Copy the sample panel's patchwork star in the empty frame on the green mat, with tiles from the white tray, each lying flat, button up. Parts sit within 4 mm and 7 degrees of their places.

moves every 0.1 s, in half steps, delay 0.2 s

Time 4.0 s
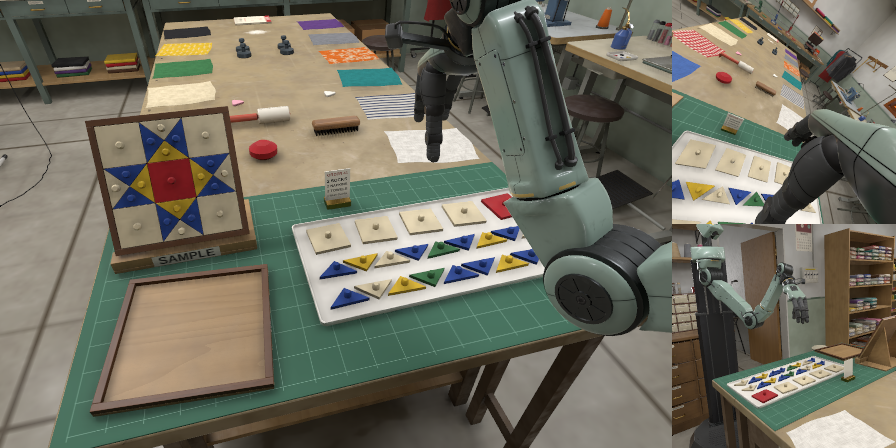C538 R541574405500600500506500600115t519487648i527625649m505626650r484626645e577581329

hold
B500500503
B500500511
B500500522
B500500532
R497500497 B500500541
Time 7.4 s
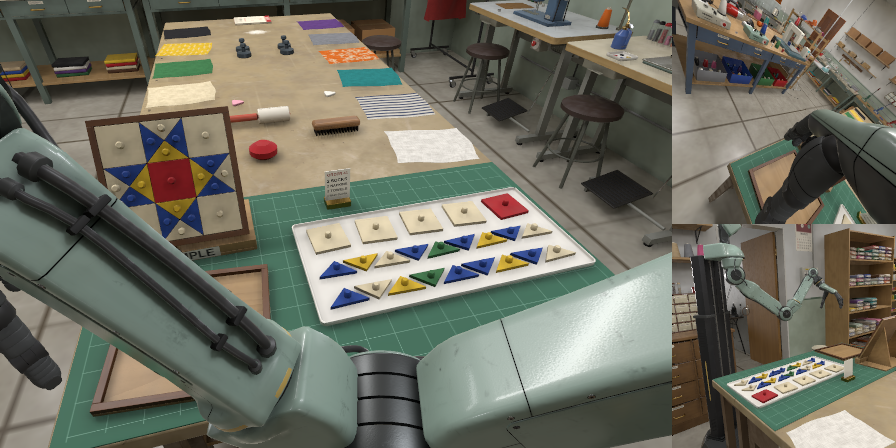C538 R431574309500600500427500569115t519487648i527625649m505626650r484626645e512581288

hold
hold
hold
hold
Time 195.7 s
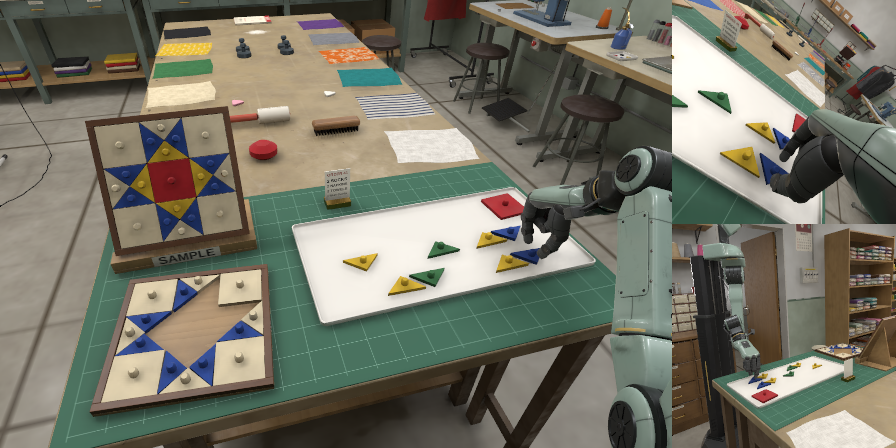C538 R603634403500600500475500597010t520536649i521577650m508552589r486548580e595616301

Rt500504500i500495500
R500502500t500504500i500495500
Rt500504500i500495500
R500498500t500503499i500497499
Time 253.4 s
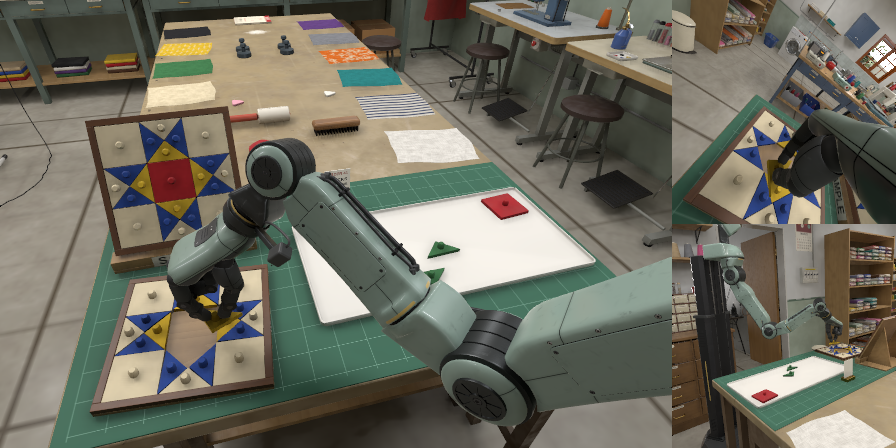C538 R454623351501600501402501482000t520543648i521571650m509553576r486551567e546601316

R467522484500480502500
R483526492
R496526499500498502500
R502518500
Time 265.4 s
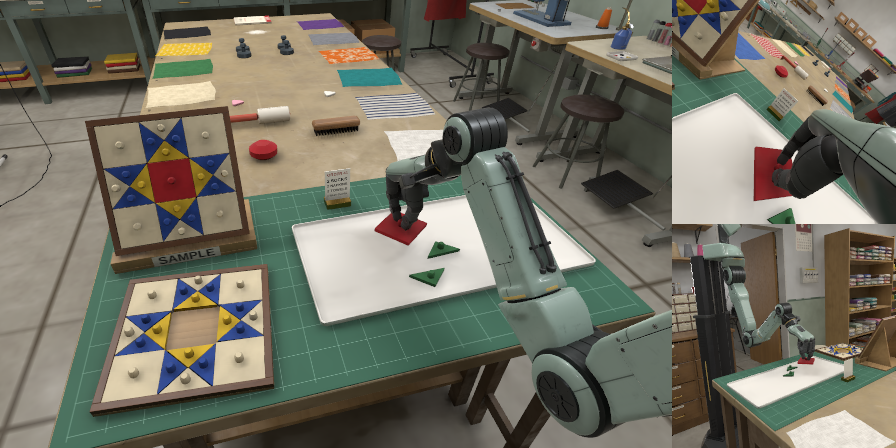C538 R533622408501600500459500591001t520542648i522570650m508553577r486551567e578612316

R406500446500476502500
R405500448500476502500
R405500448500478502500t502509498m500501499r500501500
R405500448498478501500
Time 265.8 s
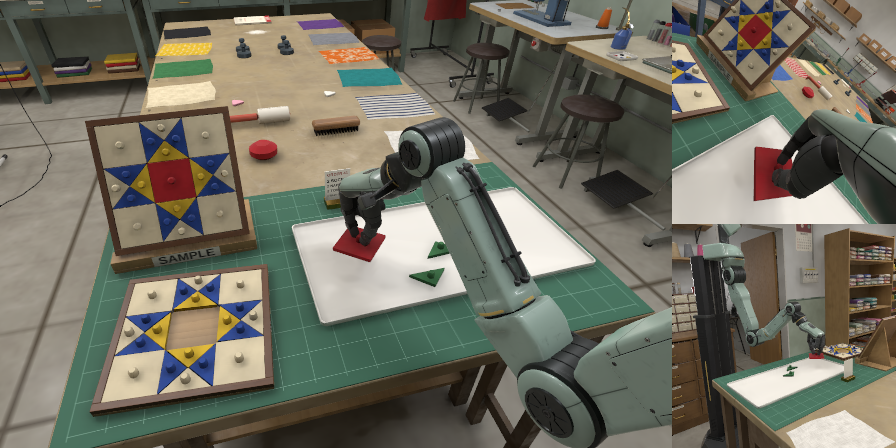C538 R512623396501600501443500582001t520542648i522570650m508553577r486551567e573612313

R405498448498476501500
R405498448500476502500
R407500449500478502500
R406500446500478502500
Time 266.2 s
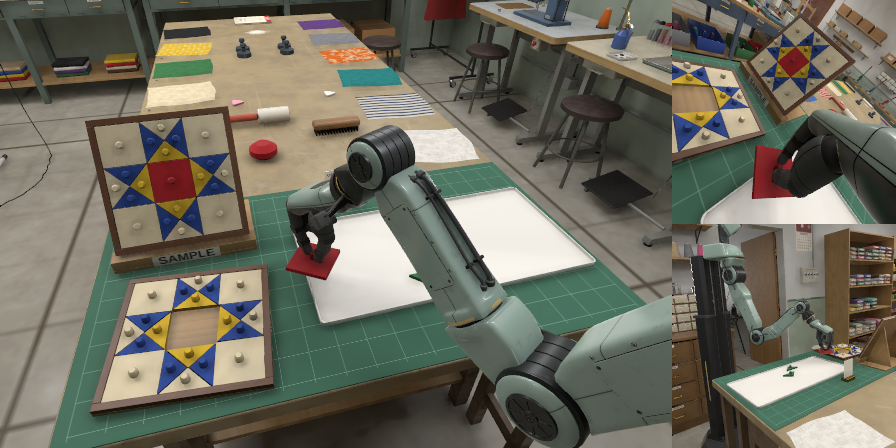C538 R490622385501600500429500571001t521542648i522570650m508554576r486552567e565610313

R406500446500478502500
R405498448500478502500
R405498448500476502500
R407500449500476502500
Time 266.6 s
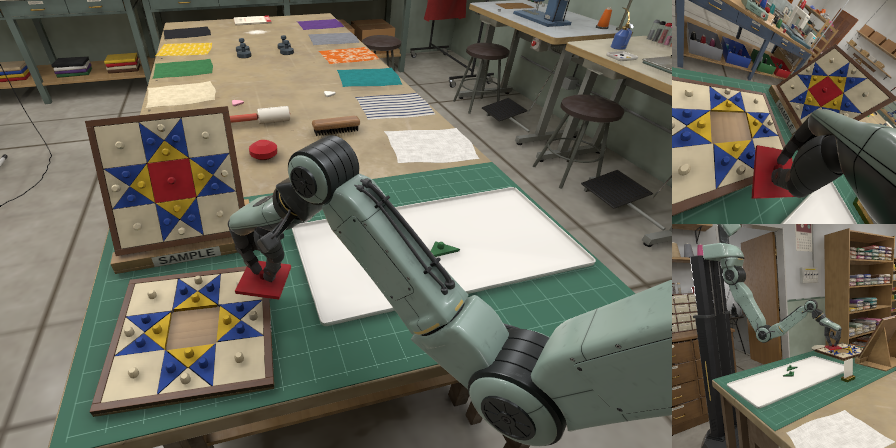C538 R469623373501600500418501558001t521542649i522570650m508554576r486552567e556607312

R413506452500478502500
R422512457500482502500
R444526468500486502500
R465538481501492502500
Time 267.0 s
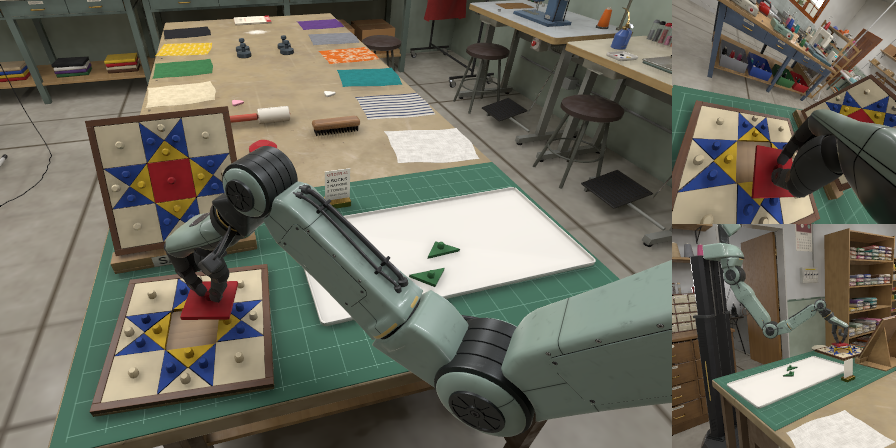C538 R449624362501600500410501543001t521542649i522570650m508554576r486552567e545602313

R485538494
R498530501500500502500
R501516502
hold
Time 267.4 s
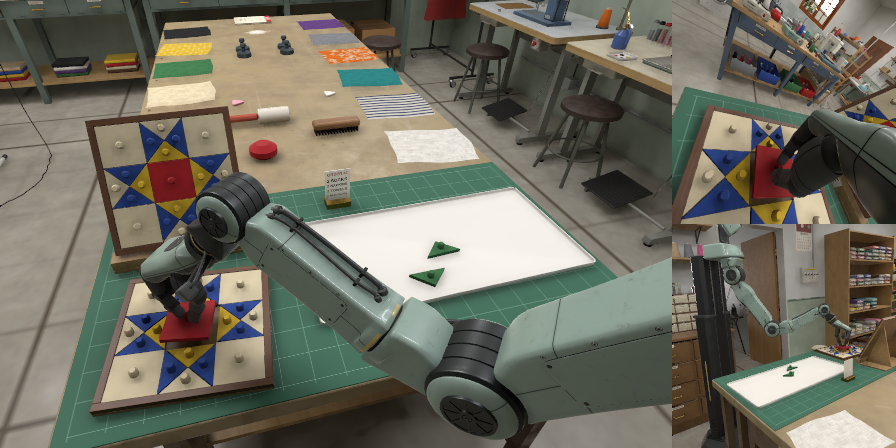C538 R442631358501600500407501538001t521542649i522570650m508554576r486552567e542601311

hold
hold
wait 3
R501502502500492500500
R501504502500484500500
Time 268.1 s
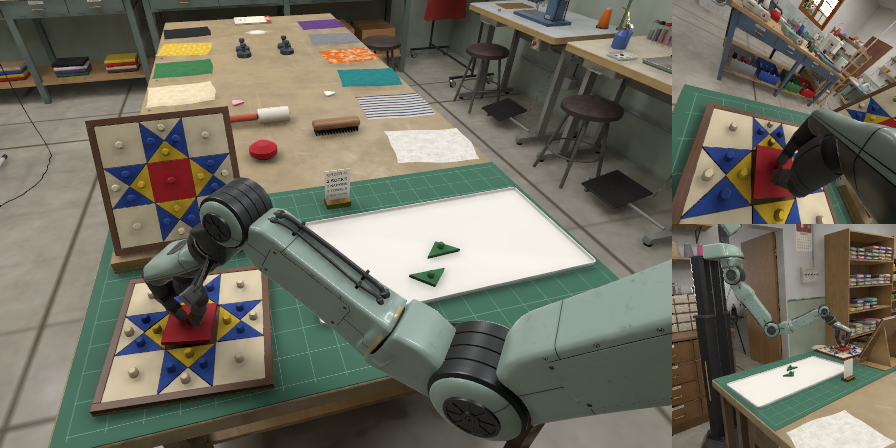C538 R442632358500600500408500538001t521542649i522570650m508554576r486552567e543601311

R501502502500488502500
R500502502
R500506500500500500500
R500510498
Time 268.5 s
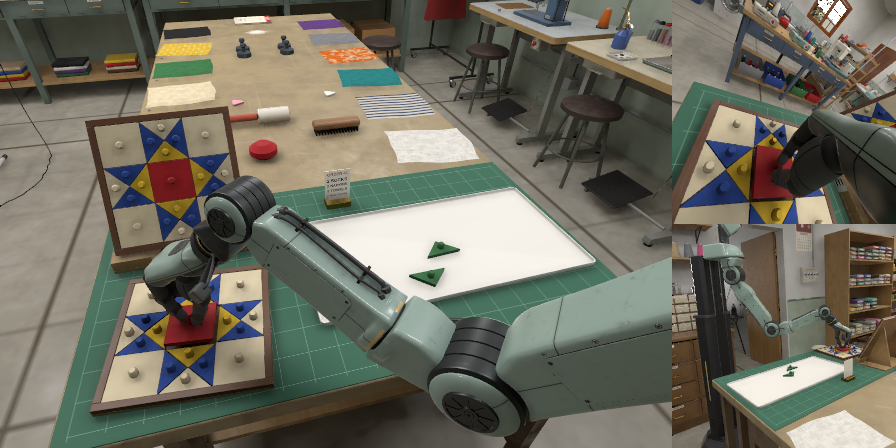C538 R442633359500600500405500531001t521542649i522570650m508554576r486552567e543601312

R500510498
R500508500
R500506500
R502506500
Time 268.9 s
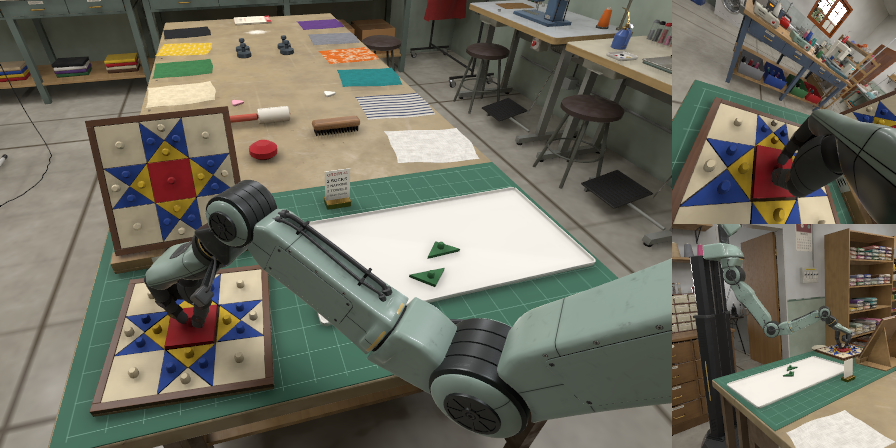C538 R442635359500600500405500531001t521542649i522570650m508554576r486552567e544602312

hold
hold
hold
Rt500505499i500496499
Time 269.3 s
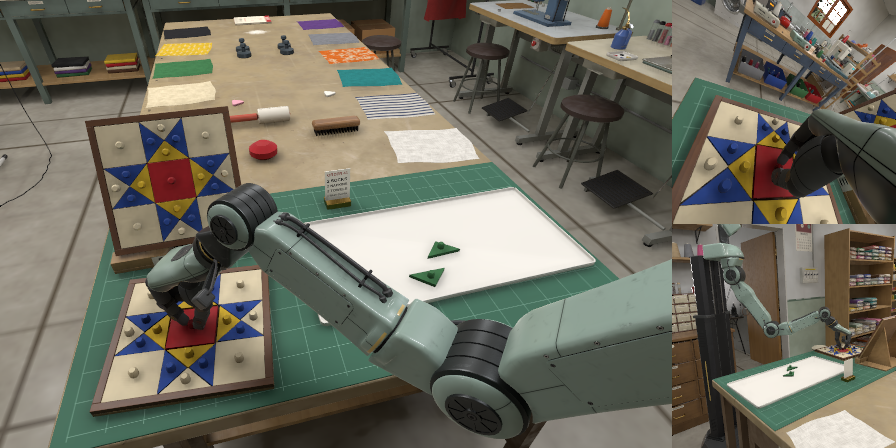C538 R442636359500600500405500531002t521542649i522571650m508554576r486552567e544602312

Rt499500500i500499500
Rt500499500i500501500
hold
Rt500499500i500501500
Rt500499500i500501500
Rt500494500i499505500m500500501r500500501
Ri499507500m500501504r500498505
Rt499495500i498507500m500498508r500499506
Rt499498500m500498509r500499506
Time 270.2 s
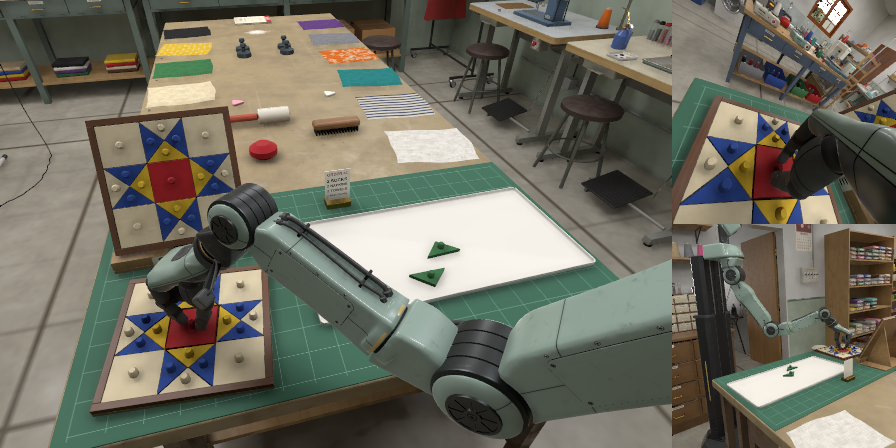C538 R442636359500600500405500531008t520537649i522575650m508554576r486552568e544602312

R500490500500502500500i499503500m500499507r500499506
R500472500500504500500m499501504r500498505
R499452504500508500500i500498500m499500503r500498504
R499436512500512500500
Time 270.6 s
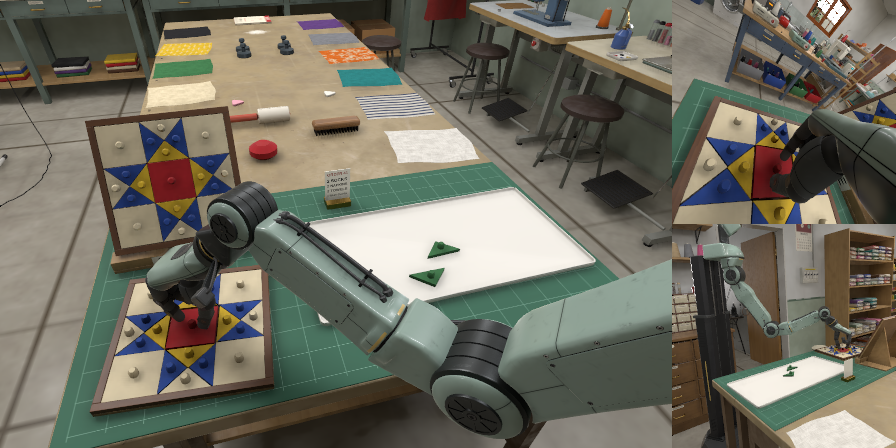C538 R442634359500600500405500532014t520534649i520581650m508553586r486550576e544602312

R497428528500514500500m500500502
R496424552500516498500r500500501
R495432573499518498500i500499500
R493442587498518500500
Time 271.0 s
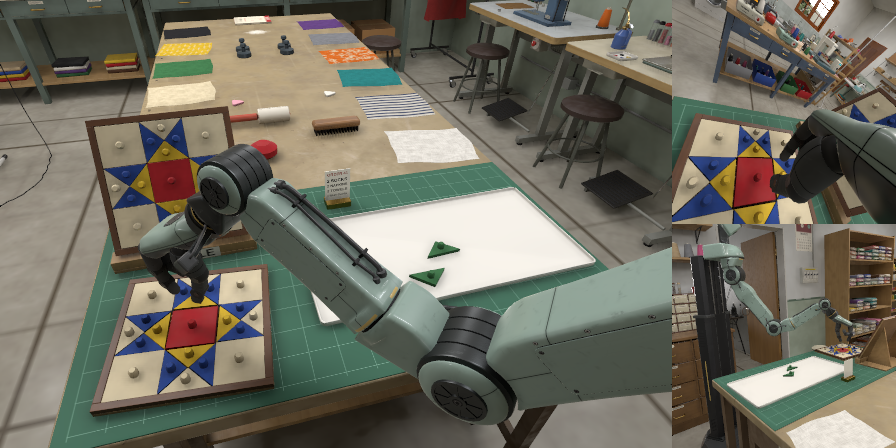C538 R442620363499600500409499541013t520534649i520579650m508552589r486548579e540599314

R495454587500516500500
R496462577502516500500
R495470563502514500500
R497476549502510500500
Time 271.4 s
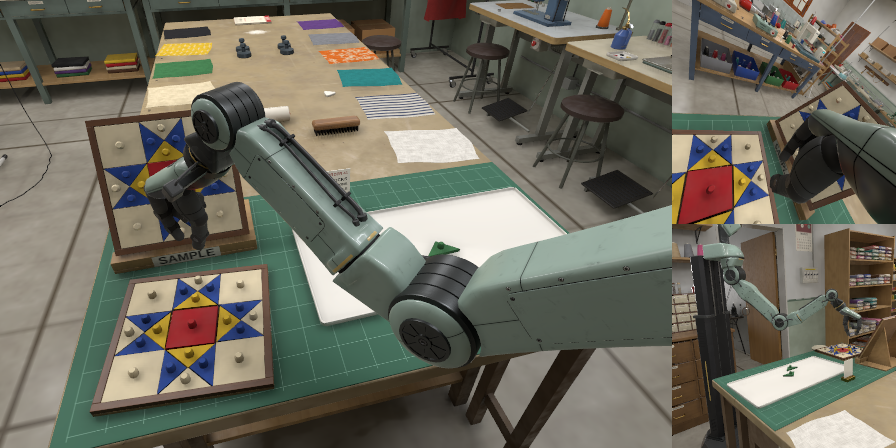C538 R441608382500600499415500552013t520534649i520579650m508553589r486548580e533589325

R499484531502506500500
R499494512
R500500502
hold
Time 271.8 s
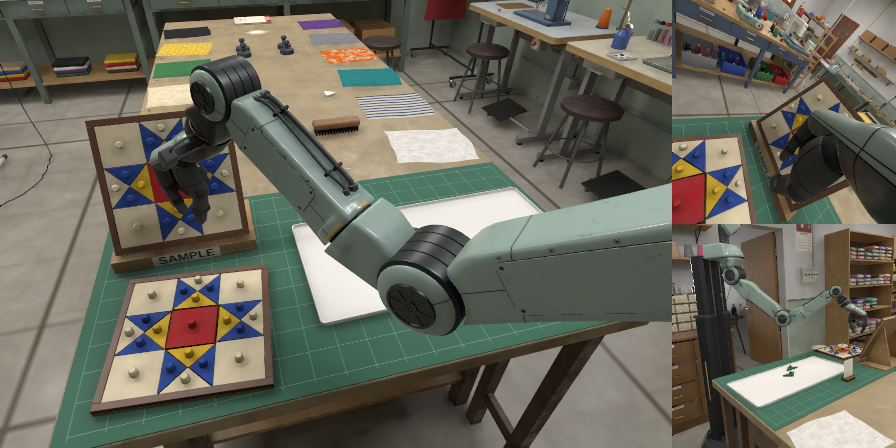C538 R440603391500600500419500558013t520534649i520579650m508553589r486548580e530583330

hold
hold
hold
hold
